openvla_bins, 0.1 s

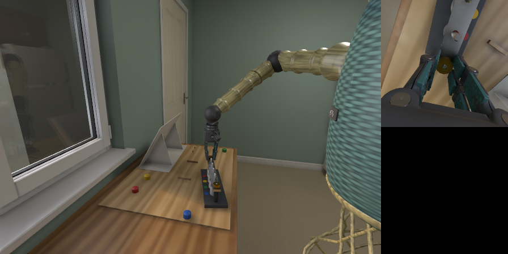R 109 154 1027, -1 96 29, -100 -1 -2, 26. Base. Camera 563, 1 -96 -28

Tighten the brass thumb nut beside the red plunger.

128 128 128 128 162 138 1 128 128 128
